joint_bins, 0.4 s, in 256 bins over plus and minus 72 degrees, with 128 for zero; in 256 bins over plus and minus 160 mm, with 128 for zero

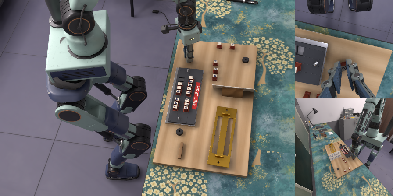R joints -10 30 -9 129 13 22 -24, 396 13 51, 0 0 -100, -24 97 0, 13. Torso joints 325. Camera 319 -952 1270, -6 54 -84, 99 -5 -11

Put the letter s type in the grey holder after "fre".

125 121 124 129 127 134 133 17 128
